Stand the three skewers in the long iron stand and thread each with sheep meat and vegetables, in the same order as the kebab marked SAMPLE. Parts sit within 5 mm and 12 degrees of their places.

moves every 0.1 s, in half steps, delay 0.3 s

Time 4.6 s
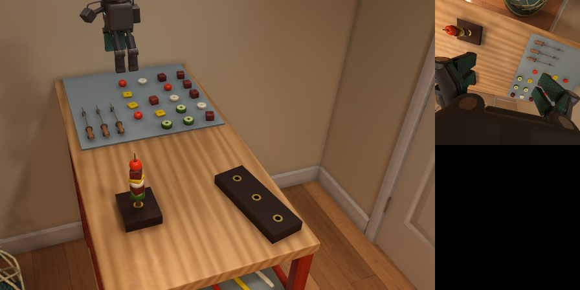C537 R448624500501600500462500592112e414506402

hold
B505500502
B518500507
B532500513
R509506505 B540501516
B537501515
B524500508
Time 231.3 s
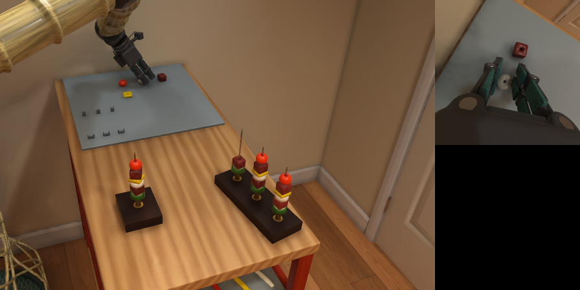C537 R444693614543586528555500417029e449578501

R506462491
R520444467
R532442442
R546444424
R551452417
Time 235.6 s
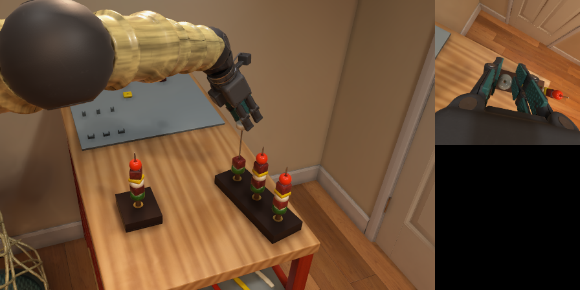C537 R526649480543586528555500417029e462556359

R499580502
R498562499
R496542498
R498524499
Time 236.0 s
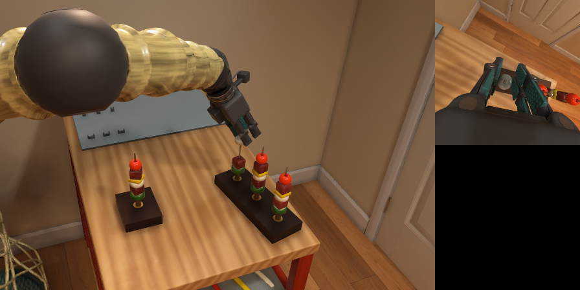C537 R526663481543586528555499417029e466561363

R500510500
R500502500
hold
hold
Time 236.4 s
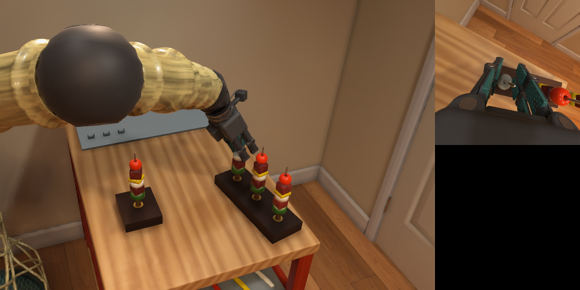C537 R526672480543586528555499417029e468564364

R499500502500500500523
hold
hold
hold
R496486498
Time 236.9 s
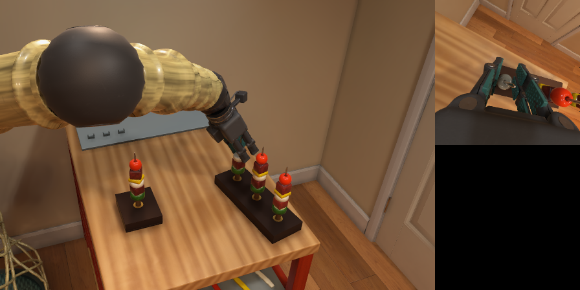C537 R526672480543586528555500417043e468564364

R490464494e486490481
R481434492500502500500e476480469
R473410491e468468467
R461408510500502500500
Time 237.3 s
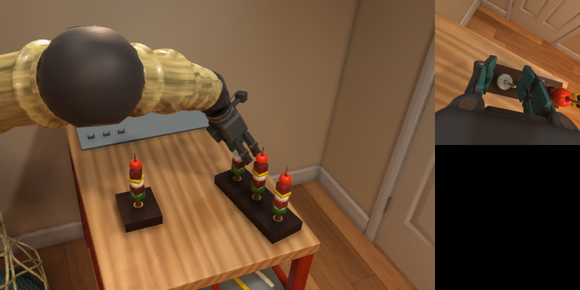C537 R526670480543586528555500417052e467563362

R445426540500504500500
R433454568499506502500
R429476583497506501500
R427492589498506499500
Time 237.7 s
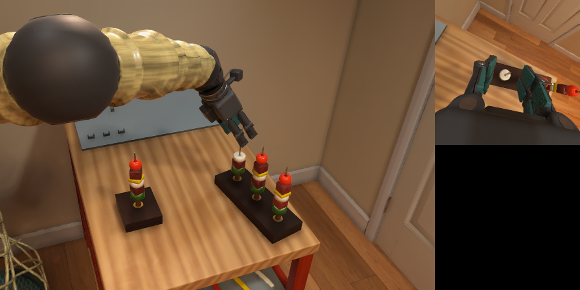C537 R519652480544585528554500416052e462555359

R427502589500506500500
R430510588500506500500
R431516589500506500500
R431520591502506501500
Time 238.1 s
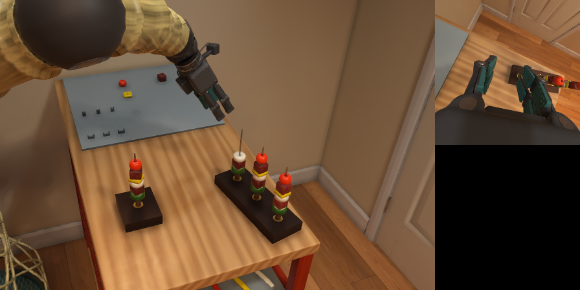C537 R502648500545586525549499413052e464546378

R431520591502506501500
R431524589500506500500
R434524588500506500500
R435528590500506500500
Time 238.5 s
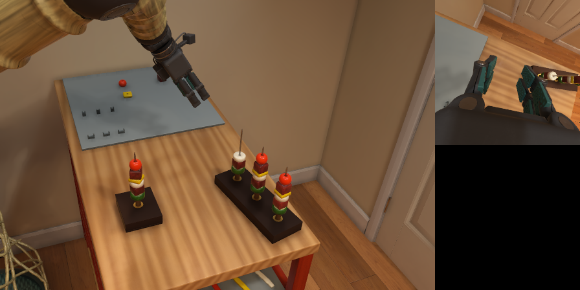C537 R489652517546586523545500411052e467542402

R436528588500506500500
R434530588502506501500
R437532586502506501500
R437536586500506500500
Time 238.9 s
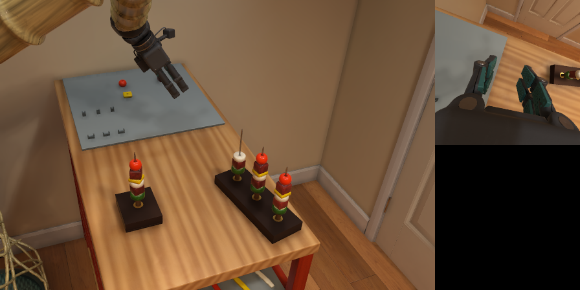C537 R472658538547586520540499408052e467542428

R437536586500506500500
R436536588500506500500
R438538587501504498500
R437542585503504499500
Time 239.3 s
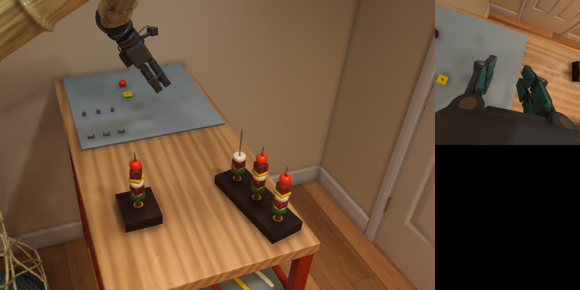C537 R461665555548586518536499407052e463547454

R437544585502506501500
R441546580500506500500
R446546575500506500500
R456542560
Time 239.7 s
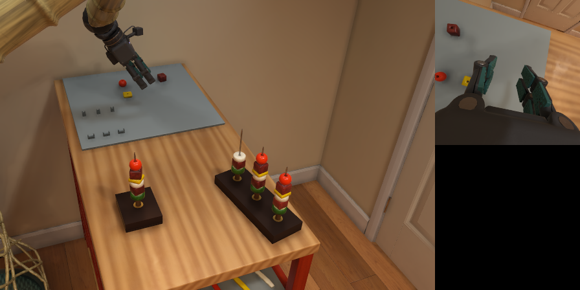C537 R445675576549586516531500405052e456555477

R472532538503502499500
R486518518
hold
hold
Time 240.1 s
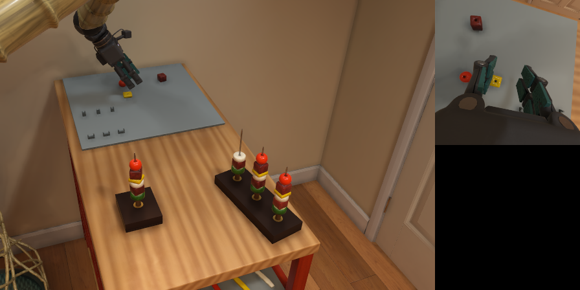C537 R436683588550586514528499404052e450564492

R502500501
hold
R500508500
R498520499
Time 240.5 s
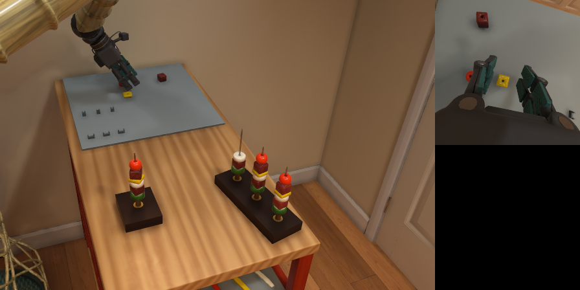C537 R435684589550585515528500404052e449564493

R500530500
R500536500
R500532500
R498522499
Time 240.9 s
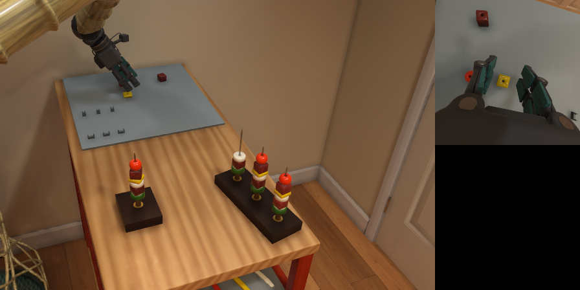C537 R435687589550585515528500404052e449567494

R500510500
hold
hold
R498500499500500500475
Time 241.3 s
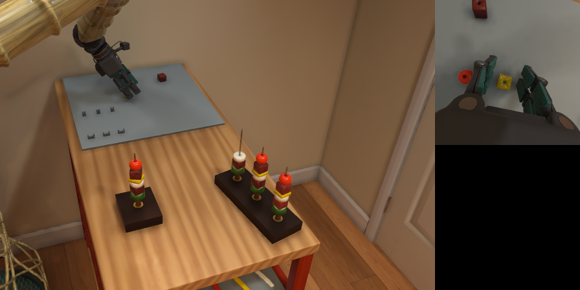C537 R435693589550585515528500404052e450570496

hold
hold
hold
hold
hold
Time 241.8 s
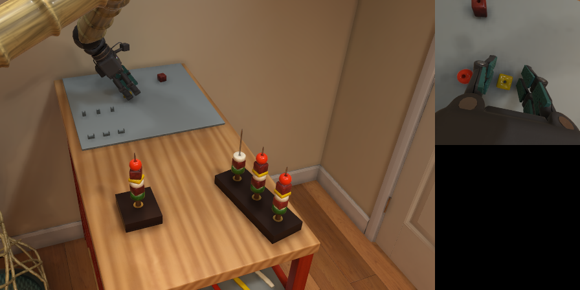C537 R435693589550585515528500404051e450570496

R500500500500500500496
hold
hold
R503478497
R508456490
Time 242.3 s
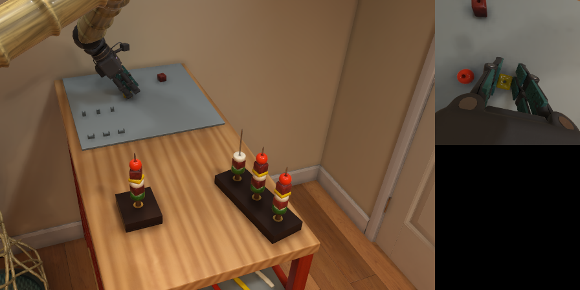C537 R435694589550585515528500404029e450570496

R526440467500498500500
R547438444500494500500
R560440427499494502500
R565446421499494502500
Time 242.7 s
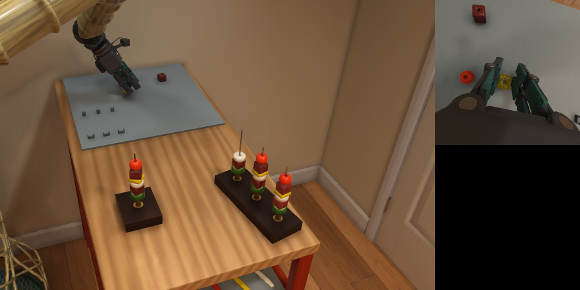C537 R438686586550585515529500404029e451564491

R566452419498494499500
R567456420498494499500
R567458420500494500500
R568460418500494500500
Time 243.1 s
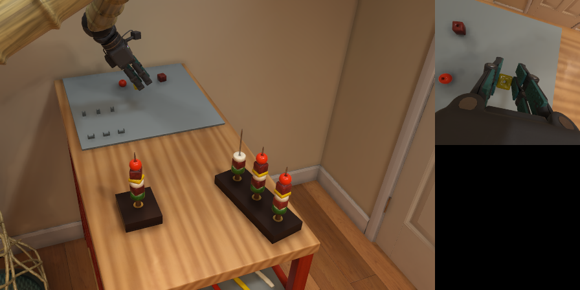C537 R451674570549585518534500406029e460554470

R569462416499494502500
R568462418497494501500
R568464418498494499500
R568466418500494500500
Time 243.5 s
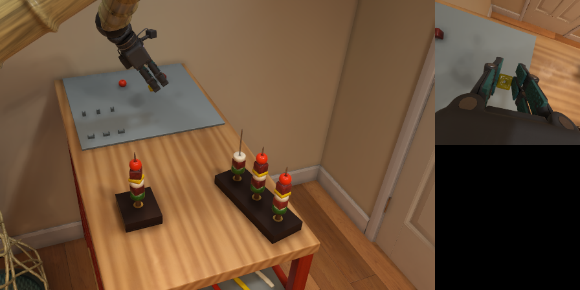C537 R466665552548585520538500408029e466547446

R569466416500494500500
R570468414498494499500
R568470418500494500500
R568470418500494500500
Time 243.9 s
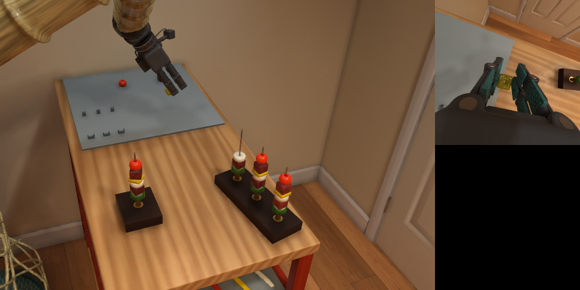C537 R481658534547586522543500410029e468544421

R569472416500494500500
R570472414498494499500
R571474417498494499500
R571476417500496500500
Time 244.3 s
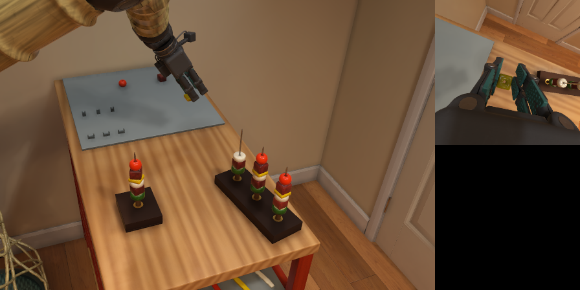C537 R496651516545586525547500412029e467544396

R572480415500496500500
R572482415500494500500
R568490418498494499500
R560496427499494497500e486536427
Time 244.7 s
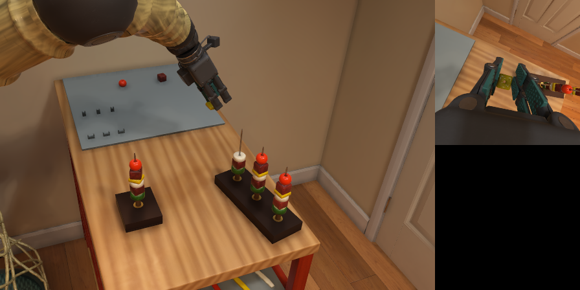C537 R512646498544586527551500414029e464547375

R543504446
R526508468500498500500
R514504486
hold
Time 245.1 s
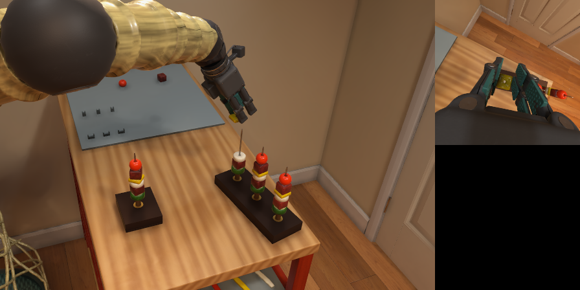C537 R525646481543585528555500416029e461554359

hold
hold
R497508501
R497518501
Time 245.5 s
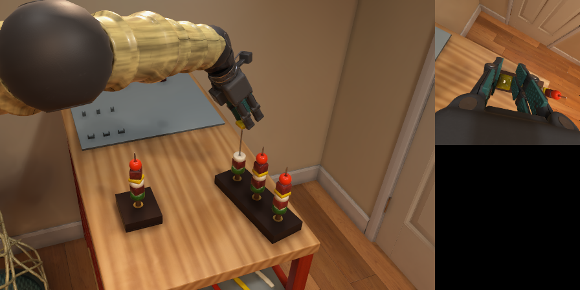C537 R526646480543586528555500416029e461555358

R497526501
R499532502
R499552502
R499572502
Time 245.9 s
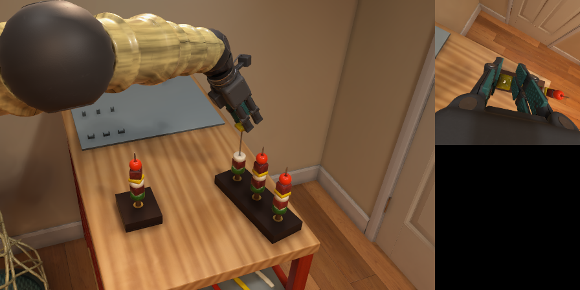C537 R526649480543586528555500416029e462556359

R500570500
R500556500
R498536499
R497522501
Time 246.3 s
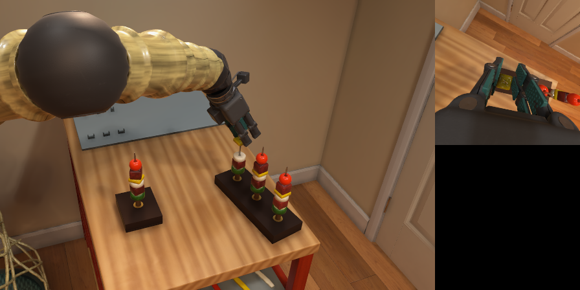C537 R526663480543586528555500416029e466561362

R497510501
hold
hold
hold
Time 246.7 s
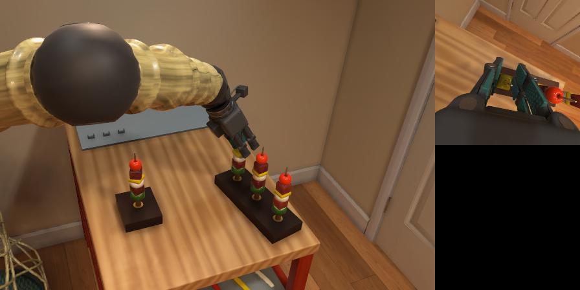C537 R526668480543586528555500416029e467563363

R500500500500500500523
hold
hold
hold
hold
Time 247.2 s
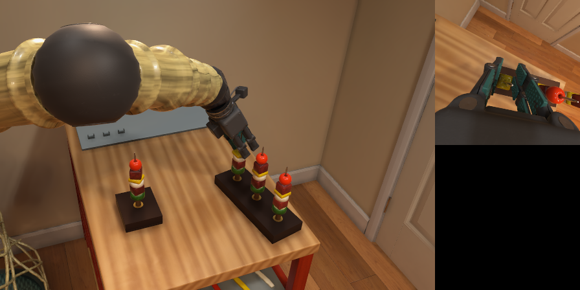C537 R526669480543586528555500417043e467563363

hold
R496486498
R491466496
R483440493
R477416493
